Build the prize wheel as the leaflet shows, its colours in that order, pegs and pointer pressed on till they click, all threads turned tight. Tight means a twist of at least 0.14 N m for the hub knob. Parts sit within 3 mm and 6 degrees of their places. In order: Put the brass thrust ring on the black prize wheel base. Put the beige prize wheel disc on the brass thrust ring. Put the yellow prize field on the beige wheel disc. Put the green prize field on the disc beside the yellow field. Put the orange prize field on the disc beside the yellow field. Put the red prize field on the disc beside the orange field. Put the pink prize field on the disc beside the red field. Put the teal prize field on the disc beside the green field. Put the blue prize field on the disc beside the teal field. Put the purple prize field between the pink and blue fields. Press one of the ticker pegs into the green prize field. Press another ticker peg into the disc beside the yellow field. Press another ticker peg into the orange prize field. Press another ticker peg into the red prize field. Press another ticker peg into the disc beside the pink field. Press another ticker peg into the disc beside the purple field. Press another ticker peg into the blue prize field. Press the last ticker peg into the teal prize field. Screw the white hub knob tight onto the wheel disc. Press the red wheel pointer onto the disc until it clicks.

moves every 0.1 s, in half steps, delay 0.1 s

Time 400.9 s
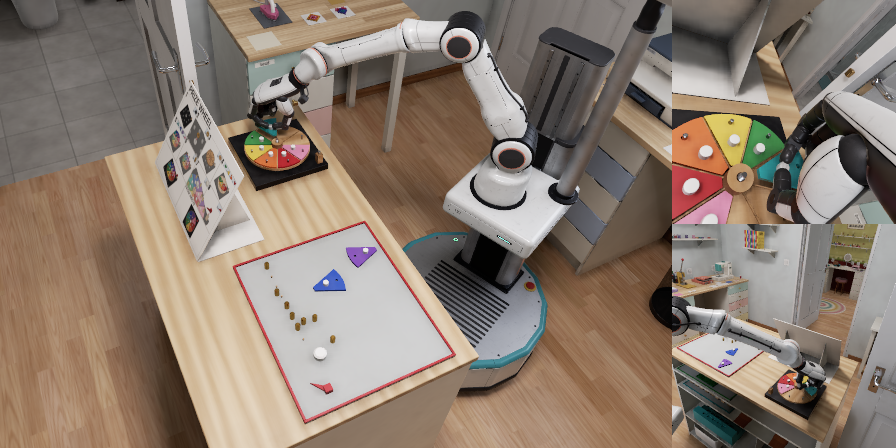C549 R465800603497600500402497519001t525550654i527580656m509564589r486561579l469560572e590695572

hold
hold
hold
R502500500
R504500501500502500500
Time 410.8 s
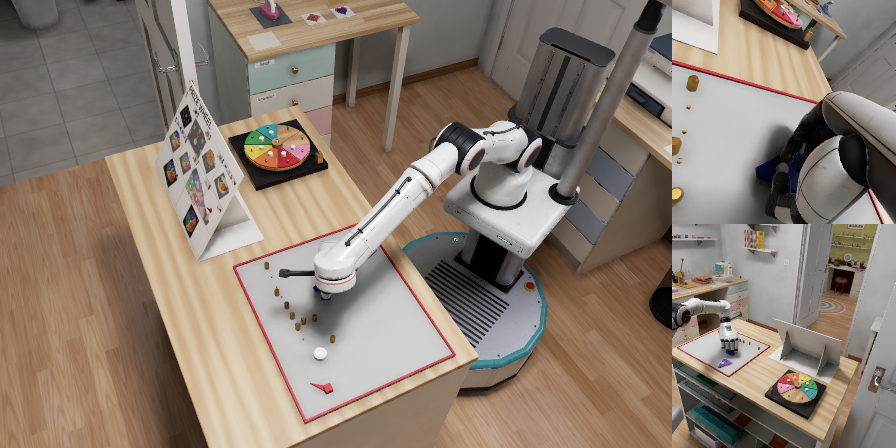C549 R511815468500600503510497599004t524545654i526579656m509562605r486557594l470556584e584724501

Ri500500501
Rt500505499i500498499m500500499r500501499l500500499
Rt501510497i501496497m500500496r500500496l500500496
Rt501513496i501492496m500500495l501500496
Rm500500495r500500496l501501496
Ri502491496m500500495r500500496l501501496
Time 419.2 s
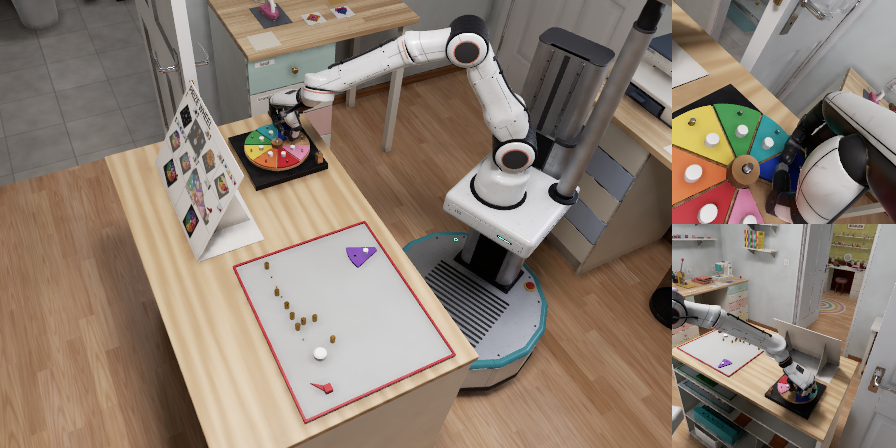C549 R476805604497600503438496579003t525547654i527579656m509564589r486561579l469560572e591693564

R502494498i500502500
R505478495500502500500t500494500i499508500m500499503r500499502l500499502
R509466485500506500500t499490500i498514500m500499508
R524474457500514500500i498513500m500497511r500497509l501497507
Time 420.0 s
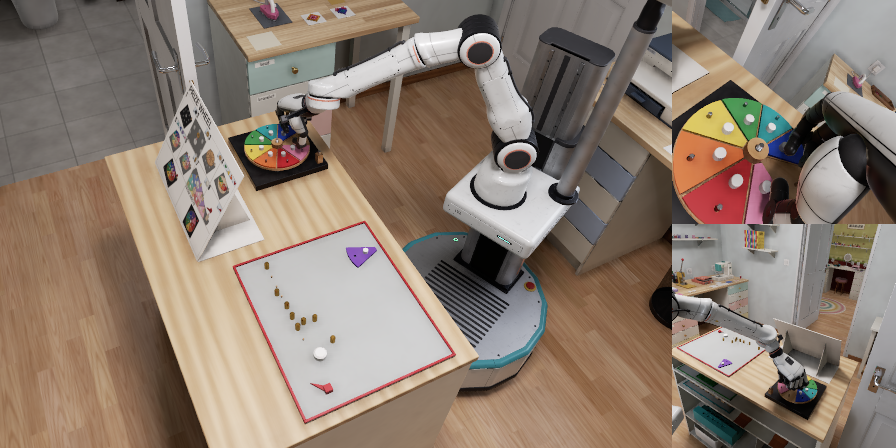C549 R483800591497600503451496587020t524537654i525595656m509561602r486557587l470555580e597689558

R553500406498528498500r500500503l501500503
R555502408499528496500r500501502
R553502408499526496500m500500501r500501502
R553500408499526496500r500501502
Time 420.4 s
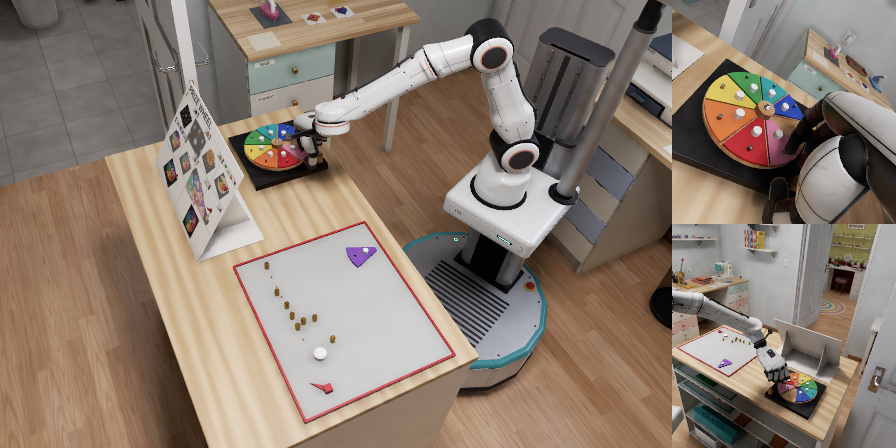C549 R495800571497600504471496596020t524537655i525595656m509562605r486556592l470556584e601687550

R555500406497526495500
R555502406497526495500
R553502408498526498500
R553502408498526498500
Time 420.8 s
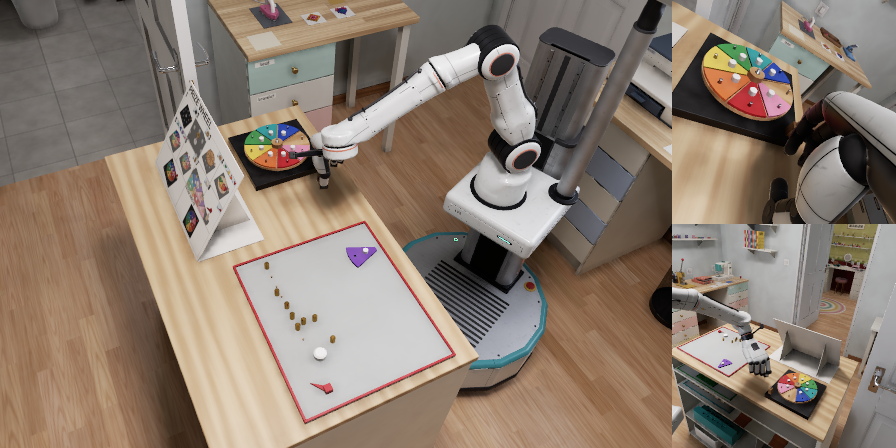C549 R506800550498600504490496599020t524537655i525595656m509562606r486557594l470556584e602687543

R552502410497526495500
R553502408497528495500
R553500408498528498500
R555502408498526498500
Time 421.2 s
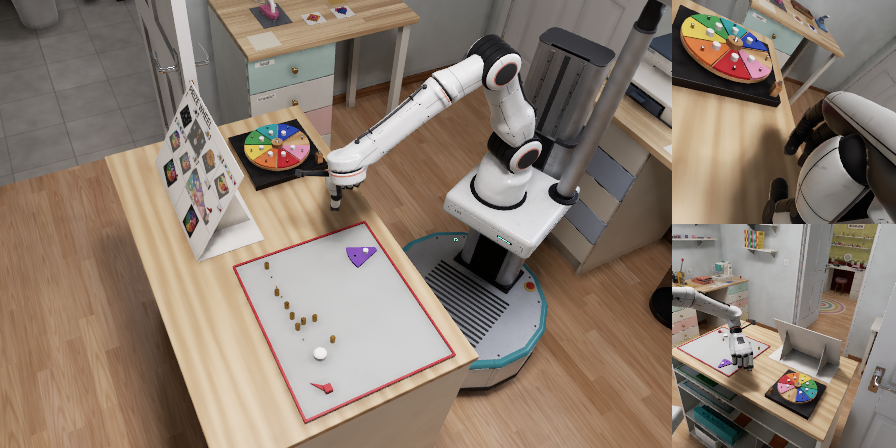C549 R519800528499600504514496599020t524537655i525595656m509562606r486557594l470556584e601690534

R552502410496526497500
R552502410496526497500
R552504410496526497500
R549514415496526497500
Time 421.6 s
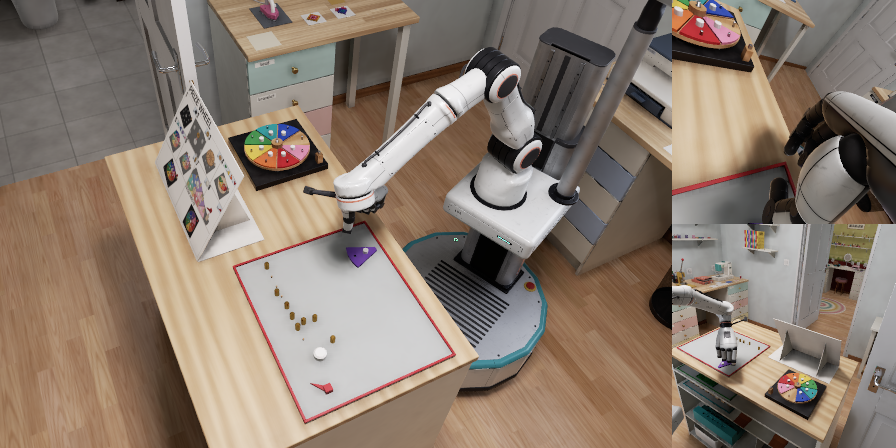C549 R529800510499600504531496595020t524537655i525595656m509562606r486557594l470556584e600692528

R543526428498526498500
R528538456498522498500
R514542480496516497500
R505526495496508497500
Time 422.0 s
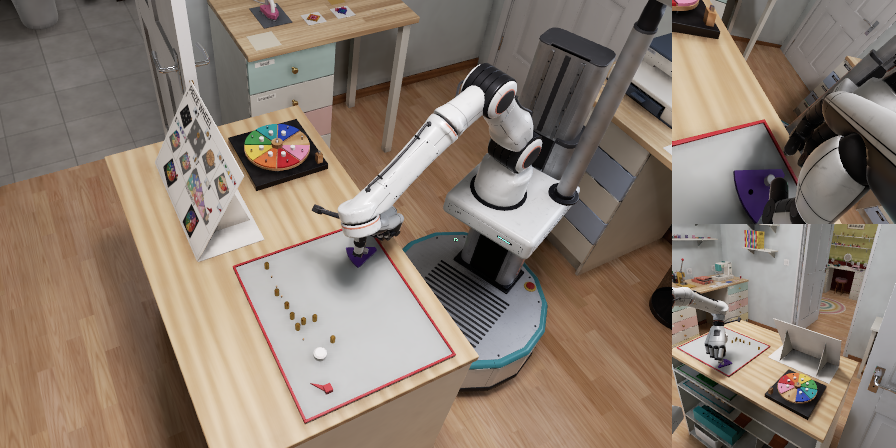C549 R538805495500600505548496587020t524537655i525595656m509562606r486557594l470556584e597697520

hold
hold
hold
hold
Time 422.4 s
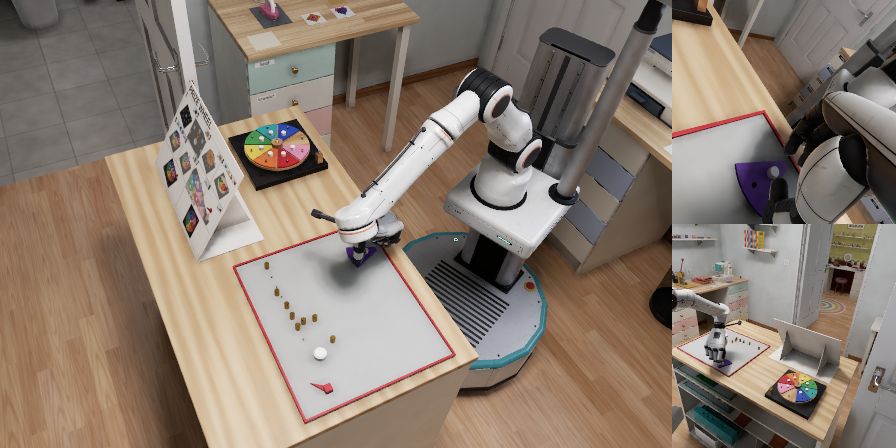C549 R538809494502600503551496586020t524537655i525595656m509562606r486557594l470556584e595699519

hold
R500500502
R499500504
hold
R502498502
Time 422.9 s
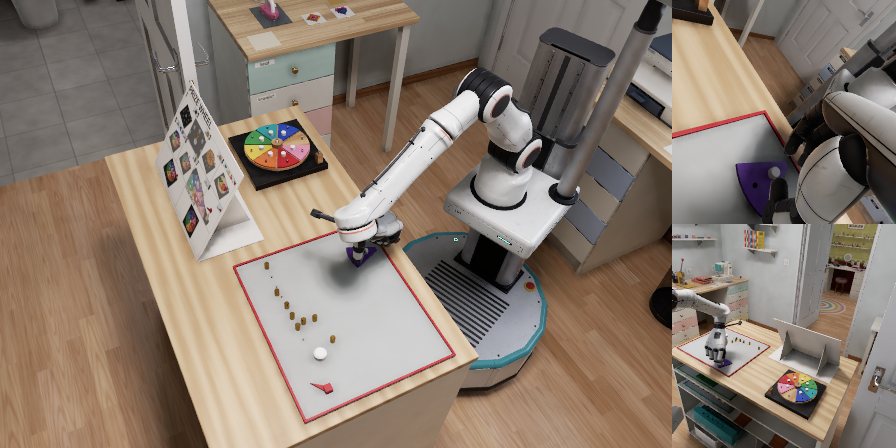C549 R538809495502600503551496586020t524537655i525595656m509562606r486557594l470556584e595699519

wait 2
R502506502t500505500i500495500
R501512504
R499516504
R500516502t500502500i500495500
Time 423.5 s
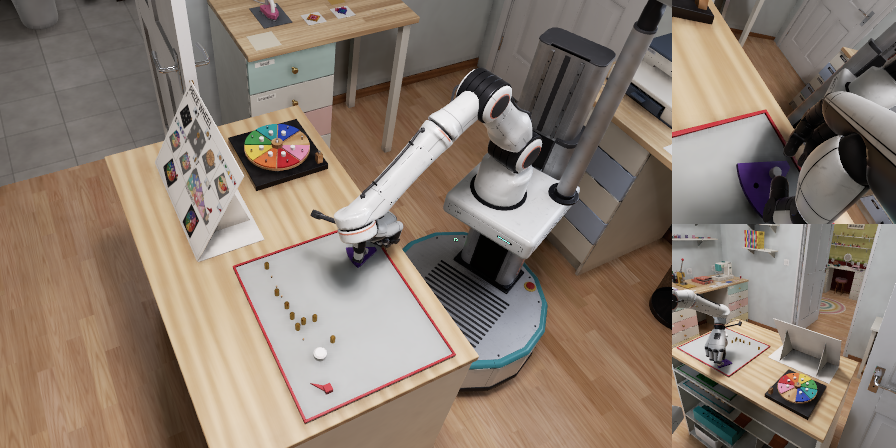C549 R538810495502600503551496586015t524541655i525592656m509562606r486557594l470555584e595699519

R502514500
R502512500t500502500i500495500
R502510502t500503500i501495500
R502508502t500503500i501495500
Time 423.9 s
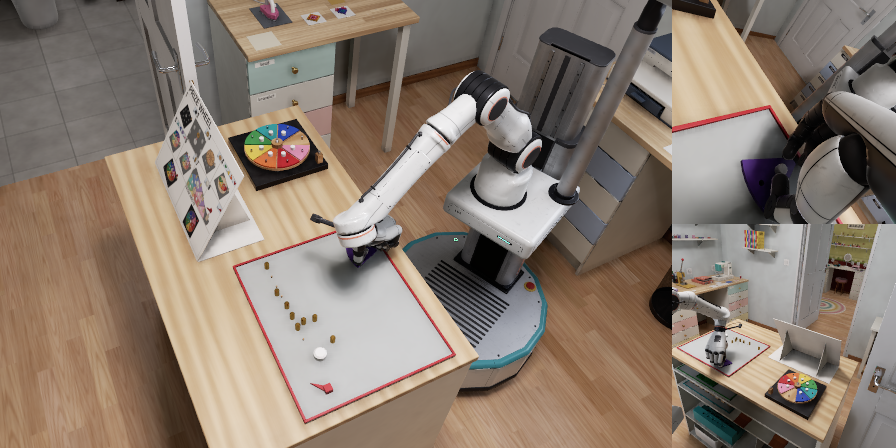C549 R538814495502600503551496586010t524543655i525588656m509562605r486557594l470556584e594700518

R500506502t500504500i501495500
Ri500495500
Rt500503500
Rt500499501i500496501
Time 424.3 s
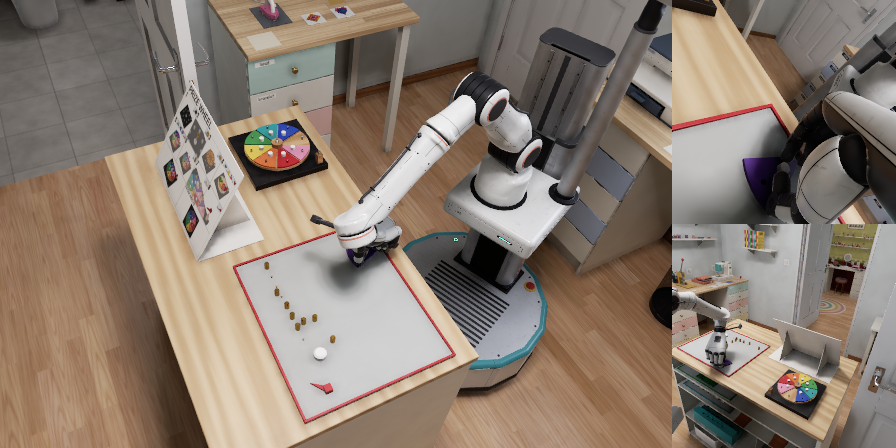C549 R538815495501600503551497586004t524547654i526582656m509562605r486557594l470556584e594700518

Rt501501500i500499500
Rt501505498i501496498m500500497r500500497l500500498
R502506500t501510496i501493496m500499495r500500496l501500496
Rt502510496i502492496r500500496
R502502502t501510496i501491496m500500495r500500496l501501496
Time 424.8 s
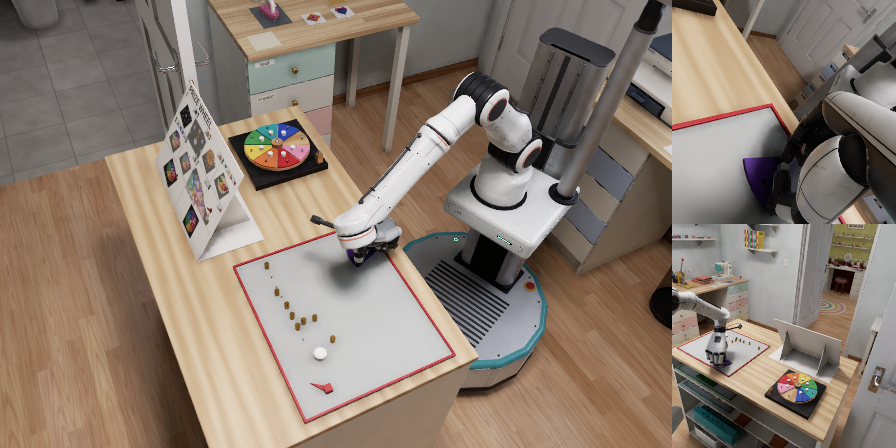C549 R538815495501600503551497586000t524549653i526579655m509562602r486557591l470556582e594701518

R502498502t501510497m500500495r500500496l501501496
R502492502r500500496
R502480502i502491496m500500496r500501496l500501497
R502470502m500500496r499501496l500501497
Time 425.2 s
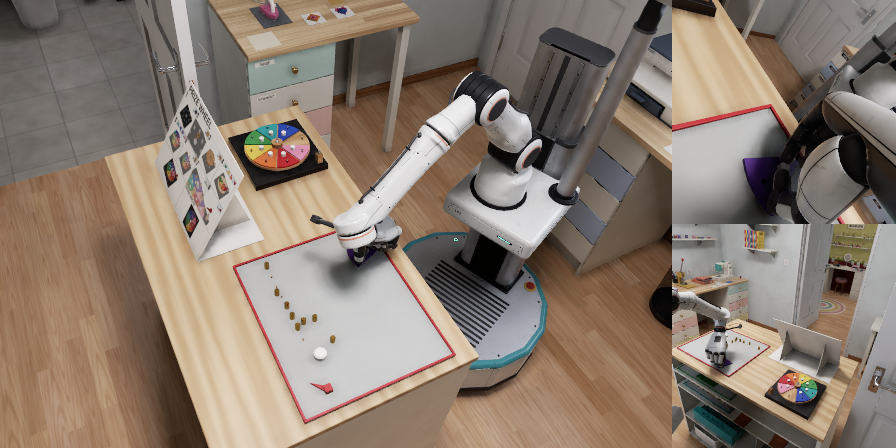C549 R538814495502600503551496586000t524549654i526579656m509561597r486557586l471557577e594700518

R502468502500488500500t501508497i501492496m500500496r499501496l500501497
R500472502500476500500t501504498i501495498m500500496r499501496l500501497
R499470504500468500500m500501497
R496468510500466502500t501505498r500502498l500501498
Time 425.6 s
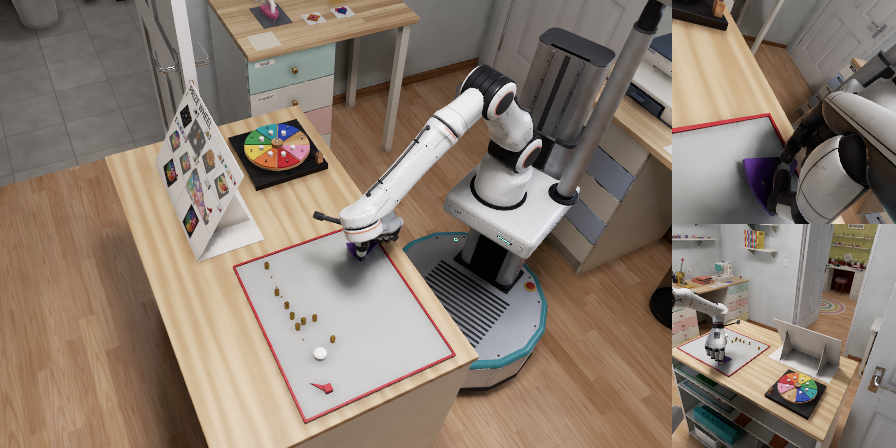C549 R538807495502600503540497591000t524549654i526579656m509562591r486558581l469558574e597697520

R493466519500466502500t501507498i501494497m500502498r500502499
R487466528502464500500t501508497i501492496r500502499
R484468536502462500500t501509497r499502499
R481474539502464500500t501510496i501490495
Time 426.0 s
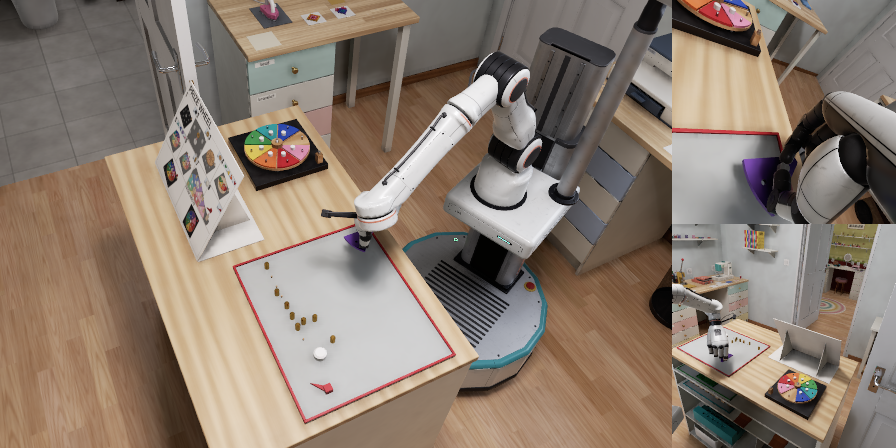C549 R535800500501600503513497599001t524549654i527579656m509564589r486560580l469559572e604691524

R478480545502466502500
R475484548502464502500t502511496i502489495
R477488549500464500500
R477492549500464502500
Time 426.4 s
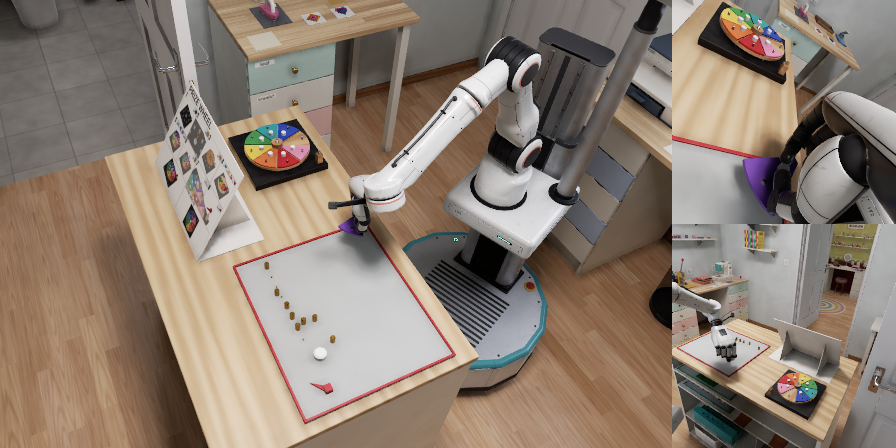C549 R530796509500600503485497599001t524549654i526579656m509564589r485561579l469559572e611686532

R475494548502464502500
R476496547502464502500
R475498548502464502500
R475498548502466502500
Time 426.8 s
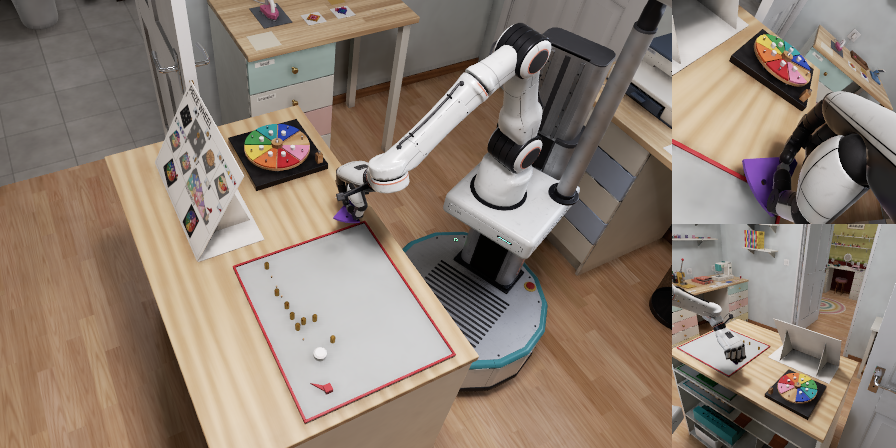C549 R524796519500600502458498591001t524549654i526579656m509564589r485561579l469559572e617682540

R475498548500466502500
R475498548499464504500
R475498550499464504500
R477498549502466502500
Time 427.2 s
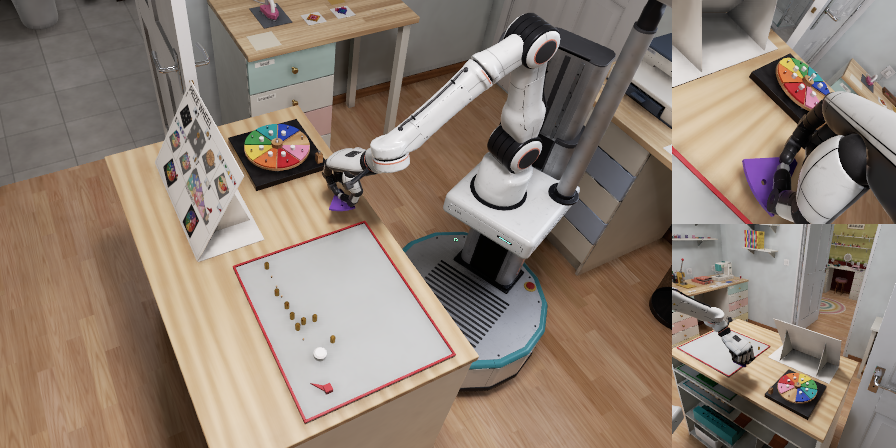C549 R519796530499600502434498575001t524549654i526579656m509564589r485561579l469559572e623680547

R475498548502466502500
R475496548499464504500
R475496550499464504500
R475498548499466504500
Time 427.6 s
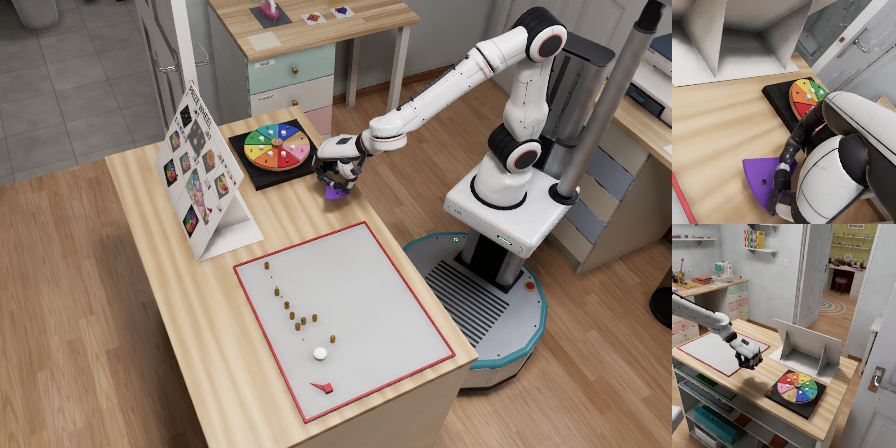C549 R513796540498600502416498554001t524549654i526579656m509564589r485561579l469559572e628679552

R475498548500466502500
R475498548500466502500
R478496543500470502500
R481498537500474502500
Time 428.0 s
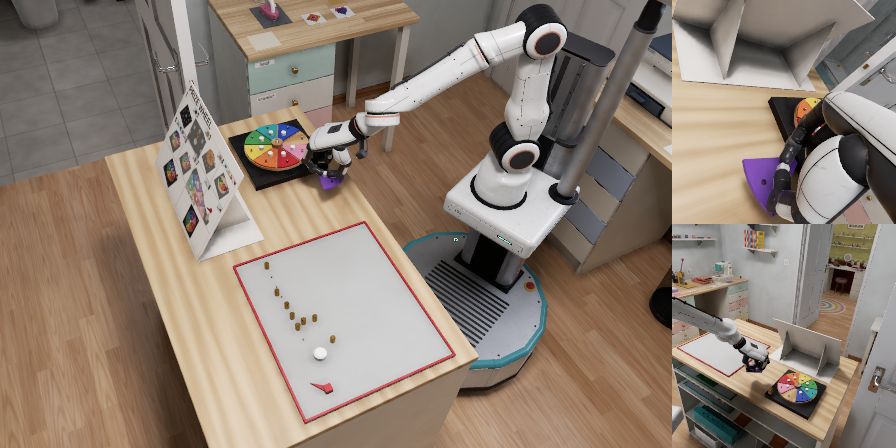C549 R507796551498600501404498527001t524549654i526579656m509564589r485561579l469559572e629679555

R484498534499478504500
R485498530499480504500
R487496526500482502500
R488498524500484500500
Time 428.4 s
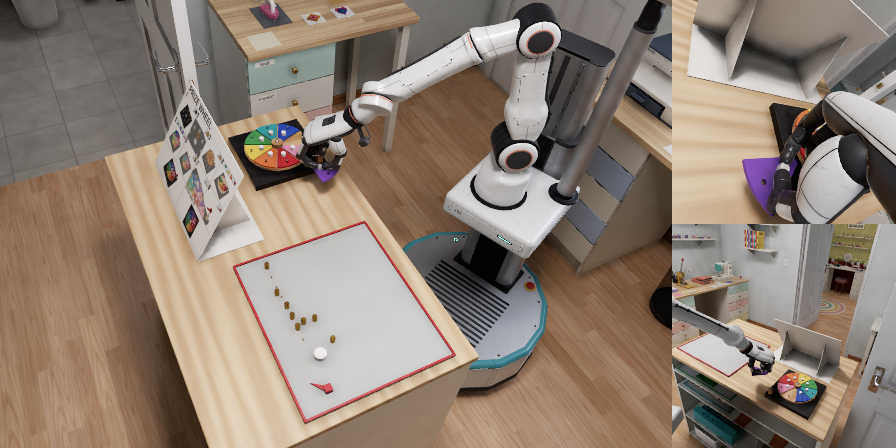C549 R504796557497600500401497511001t524549654i526579656m509564589r485561579l469559572e627679556

R488498524500484502500
R487500526500482502500
R487498526502482500500
R488498524500482500500
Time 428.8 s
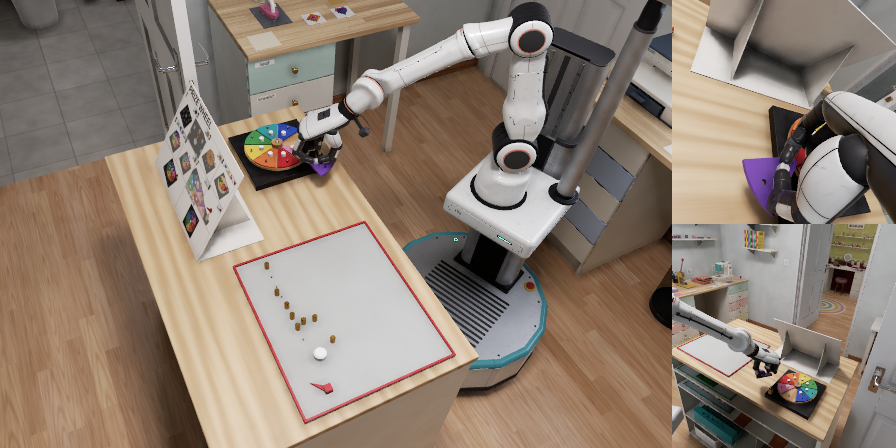C549 R501796562497600500400497500001t524549654i526579656m509564589r485561579l469559572e624679557

R488498524500480502500
R484500532500476502500
R481498539500470500500
R478498543500466500500
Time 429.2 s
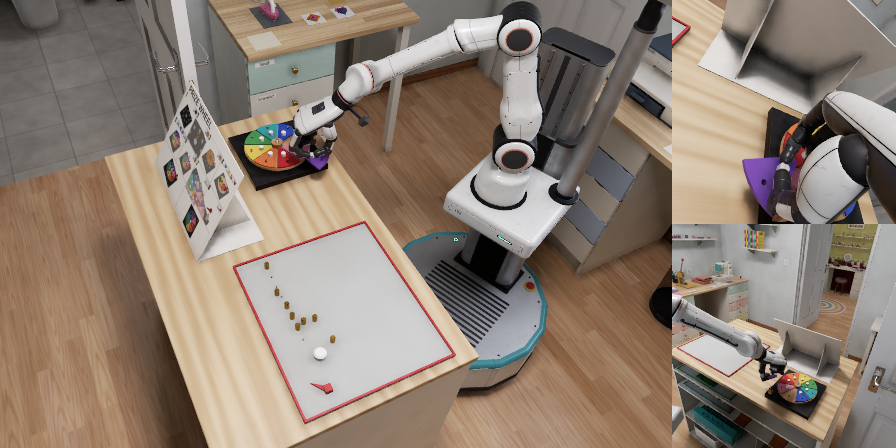C549 R497796569497600500402497483001t524549654i526579656m509564589r485561579l469559572e619680560

R476498547500464502500
R476500547500466502500
R478500547500464500500
R478500547500464500500
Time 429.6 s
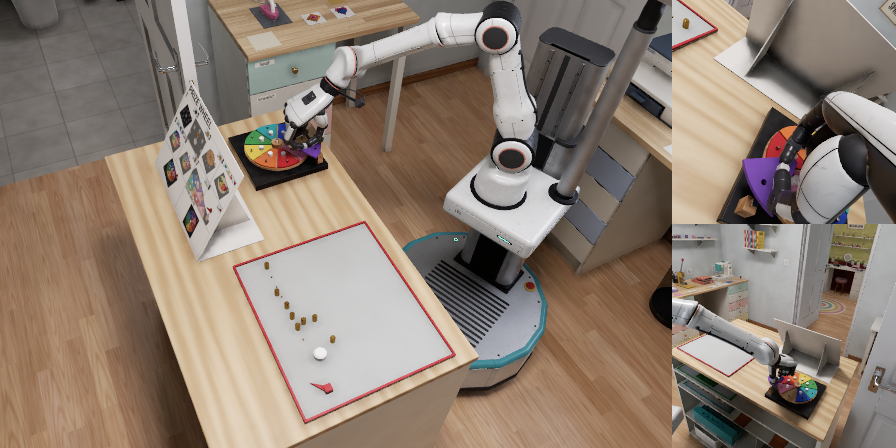C549 R492796579497600499410496457001t524549654i526579656m509564589r485561579l469559572e609684566

R475500548500464500500
R476500545498464500500
R478500543498464500500
R481502539500466500500
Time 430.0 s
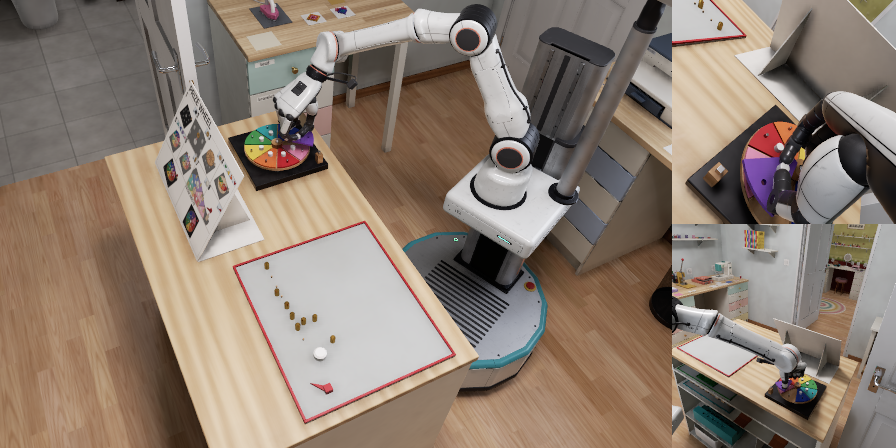C549 R485796590497600497429496430001t524549654i526579656m509564589r485561579l469559572e594694577

R484504534500466498500
R488512524500470498500
R492522513500478500500
R497520504500488500500
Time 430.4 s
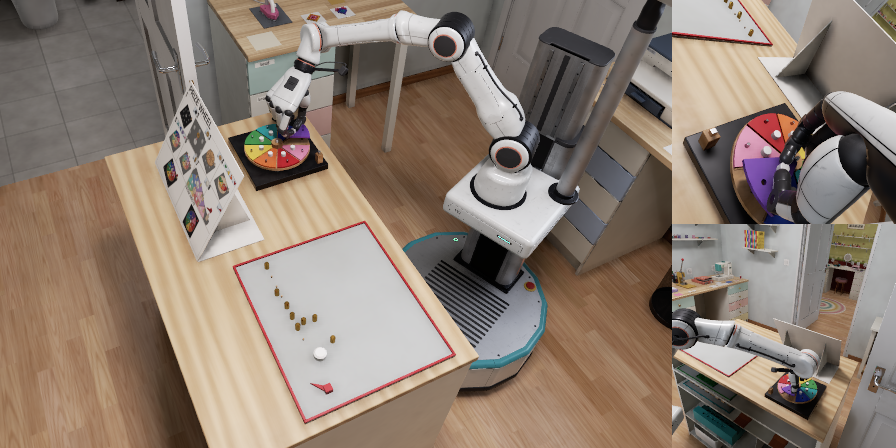C549 R482798596498600497445496417001t524549654i526579656m509564589r485561579l469559572e586701583

hold
Rt501509497i501491495
Rt501505498i501494497
hold
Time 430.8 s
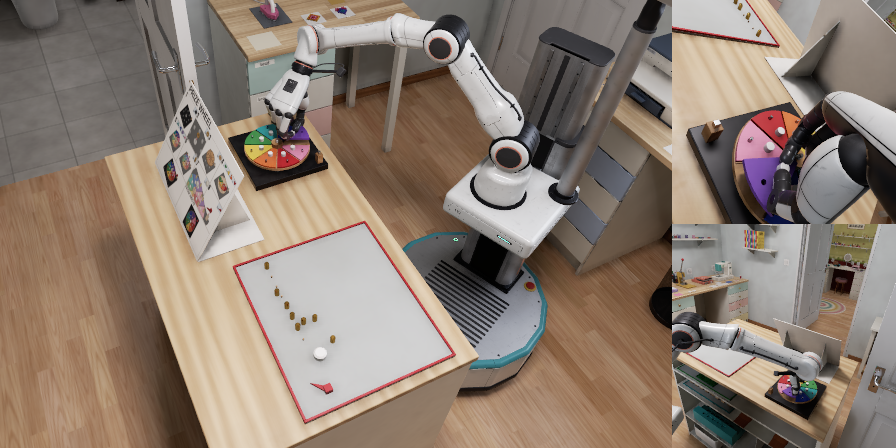C549 R482800596498600497448496415001t524549655i526579656m509564589r485561579l469559572e583704584

Rt501505498
R502498498i501495497
hold
hold
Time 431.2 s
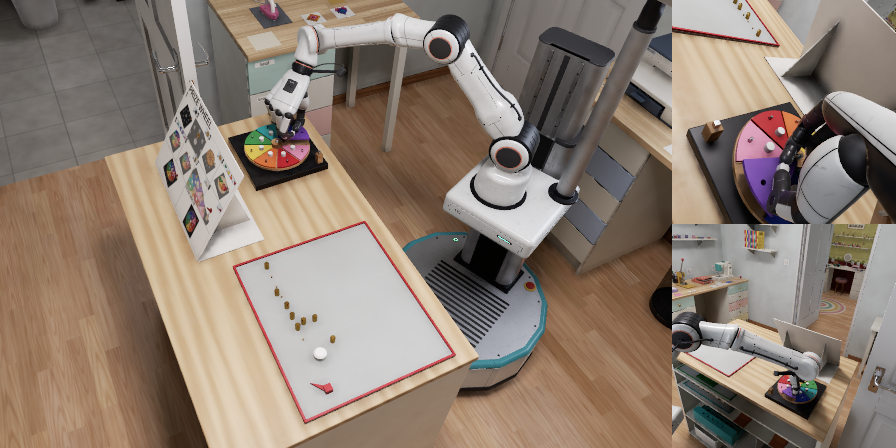C549 R482800596498600497447496415001t524549655i526579656m509564589r485561579l469559572e584704584

R503502496
R503506494500502500500
R503508496
R502506498
